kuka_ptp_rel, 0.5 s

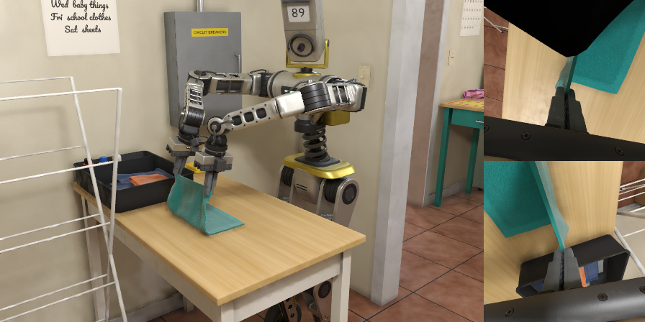R joints 96 12 -110 74 84 -87 -27, 537 -108 161, 15 -34 -93, 99 0 16, 2. L joints 98 23 -113 81 97 -62 -34, 538 88 146, 16 -10 -98, -99 0 -16, 3. Torso joints 471. Base. Camera 1256 1225 631, -57 -77 -28, -80 60 -1

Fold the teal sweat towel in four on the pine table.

R: PTP_REL {A1 -2.87, A2 2.11, A3 -2.92, A4 12.04, A5 -6.46, A6 2.89, A7 12.69}
R: GRIP(0.0)
L: PTP_REL {A1 -0.80, A2 2.85, A3 -5.36, A4 11.55, A5 -10.90, A6 6.77, A7 12.58}
L: GRIP(0.0)
